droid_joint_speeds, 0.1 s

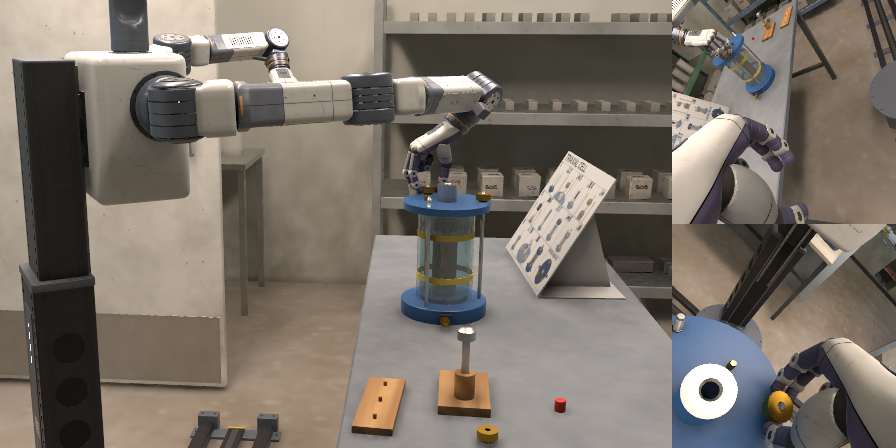R joints 92 13 -97 30 124 -116 -133, 615 -178 250, -1 1 -100, -91 42 1, 26, tips 15 24 125, 24 65 125, 6 64 126, -10 40 66, -21 39 60. L joints 110 53 -114 45 140 -102 -101, 565 457 332, 0 0 -100, 11 99 0, 39, tips 15 -20 125, 23 -73 125, 7 -74 125, -10 -40 66, -21 -39 59. Torso joints 736. Base. Camera -369 -1624 577, 46 86 -23, 88 -47 0

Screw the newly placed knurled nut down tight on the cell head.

[-0.04, 0.17, -0.14, 0.15, 0.34, 0.34, 0.44, 0.90, -0.002, 0.049, -0.011, 0.001, -0.016, 0.001, 0.000, -0.018, -0.008, 0.000, 0.000, 0.000, 0.000, 0.000, 0.000, -0.09, 0.01, 0.00, 0.03, 0.00, 0.08, -0.04, 0.60, 0.000, 0.000, 0.000, 0.000, 0.000, 0.000, 0.000, 0.000, 0.000, 0.000, 0.000, 0.000, 0.000, 0.000, 0.000, 0.046, 0.000, 0.000, 0.00]
